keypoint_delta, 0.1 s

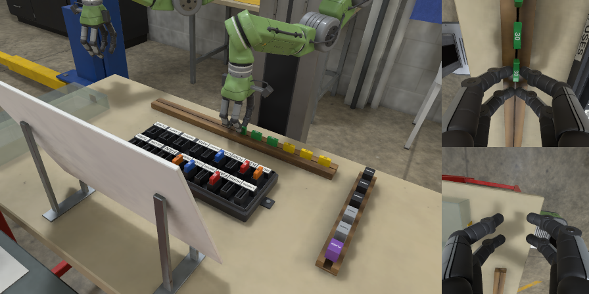R -383 413 1081, 0 100 0, 39 0 92, 32, tips 18 -24 146, 18 24 146, -18 24 146, -18 -24 146. L 60 488 770, 0 100 0, -55 0 -84, 7, tips 18 12 147, 18 -11 147, -18 -7 147, -18 7 147. Base. Camera 530, 2 59 80, 100 -4 0

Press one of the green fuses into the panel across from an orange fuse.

R500500500498500495501500504t500500500i500500500m500500500r500500500 L500500500504500506496500494t500468480i500543469m500540468r500460468 B500500500
